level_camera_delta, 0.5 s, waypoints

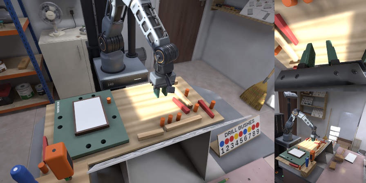R 111 454 551, 0 100 -1, -94 0 -35, 30. Base. Camera 1420, 1 63 78, 100 -1 0

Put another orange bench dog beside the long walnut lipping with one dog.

R672523486500500499500 B500500500
